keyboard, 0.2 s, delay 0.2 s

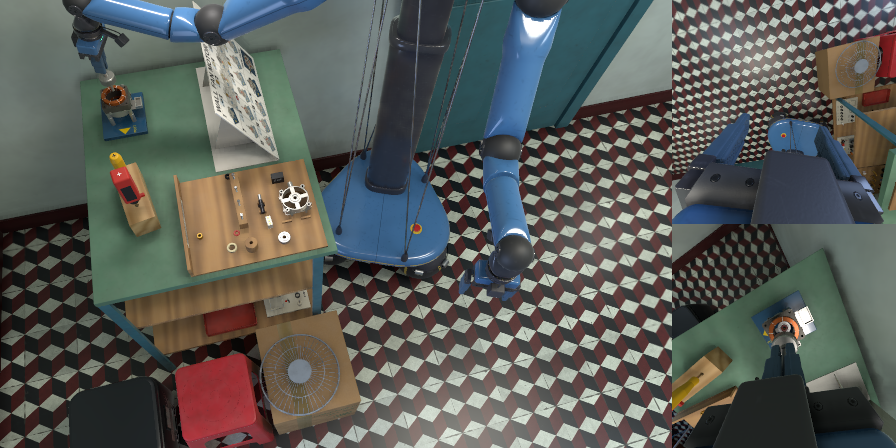R -604 1135 1062, -12 99 1, 5 0 100, 8. L 410 1215 453, 0 100 0, -99 0 15, 94. Base. Camera 1356, 4 89 46, 100 -4 0

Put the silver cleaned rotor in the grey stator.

R> x8
